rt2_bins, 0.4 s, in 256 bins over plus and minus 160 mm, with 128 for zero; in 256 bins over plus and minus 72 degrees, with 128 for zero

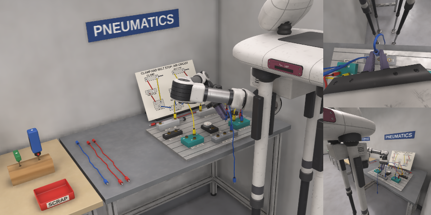R 506 -7 145, -61 -16 -77, -25 97 -1, 14. Base. Camera -708 1072 892, 79 -47 -39, -53 -85 -6

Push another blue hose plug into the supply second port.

0 113 140 177 135 101 127 254 128 128 128
